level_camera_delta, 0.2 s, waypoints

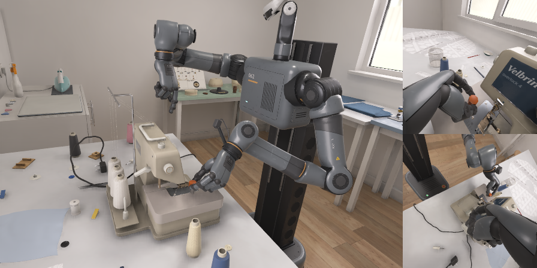R -132 244 907, -44 83 34, 54 55 -64, 0, tips 35 77 95, 30 110 121, 6 40 65, -13 38 60. L 8 438 660, -72 69 8, -3 -16 99, 6, tips 16 -31 123, 25 -62 125, 6 -45 64, -14 -43 56. Base. Camera 1312, 2 38 92, 100 -6 0

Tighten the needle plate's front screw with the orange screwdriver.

R500500500500500500501t500500500i500500500m500500501r500500500 L499501508500481500494t504488497i499511497m500500500r500500500 B500500500
